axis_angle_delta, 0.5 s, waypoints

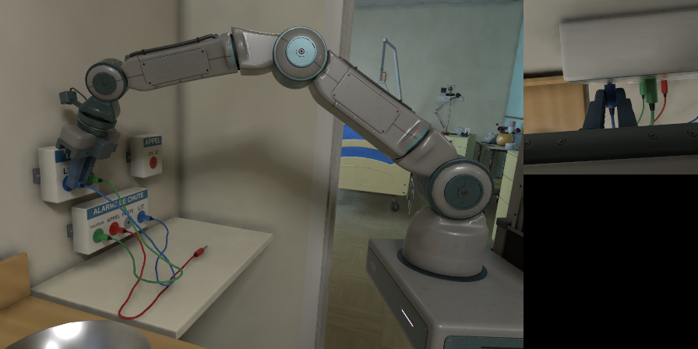R 801 -49 220, 39 -15 -91, -35 -94 0, 14. Base. Camera 437 710 408, -2 -98 -20, -100 1 5

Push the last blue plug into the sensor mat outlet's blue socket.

position: 0.8 -0.2 -0.1; rotation: -0.26 -0.96 0.02 1.6; gripper: 0.0
base: 0.0 0.0 0.0
